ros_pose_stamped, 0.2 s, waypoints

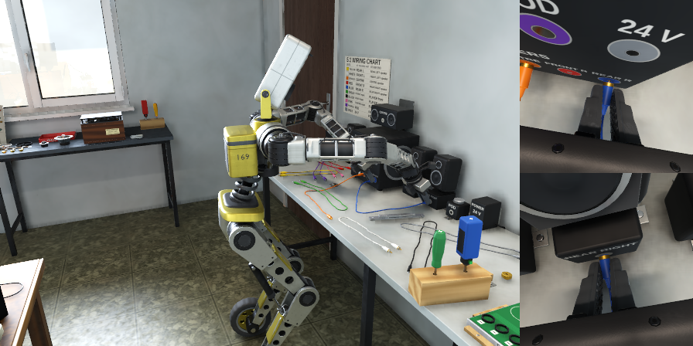R 657 -115 33, 54 9 -84, 17 -98 0, 10. L 519 111 59, 54 10 -83, 17 -99 -1, 11. Base. Camera -222 -1508 698, 14 93 -33, 99 -16 -4
right_pose: {position: {x: 0.6568, y: -0.1153, z: 0.0327}, orientation: {x: -0.954, y: -0.084, z: -0.286, w: 0.024}}
right_gripper: {position: 0.0103}
left_pose: {position: {x: 0.5188, y: 0.1110, z: 0.0587}, orientation: {x: -0.954, y: -0.081, z: -0.286, w: 0.027}}
left_gripper: {position: 0.0106}
base: {forward: 0.0000, left: 0.0000, turn_left: 0.000}

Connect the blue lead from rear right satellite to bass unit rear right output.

right_pose: {position: {x: 0.6649, y: -0.1140, z: 0.0324}, orientation: {x: -0.951, y: -0.084, z: -0.297, w: 0.026}}
right_gripper: {position: 0.0000}
left_pose: {position: {x: 0.5280, y: 0.1125, z: 0.0586}, orientation: {x: -0.951, y: -0.081, z: -0.297, w: 0.026}}
left_gripper: {position: 0.0004}
base: {forward: 0.0001, left: 0.0000, turn_left: 0.000}
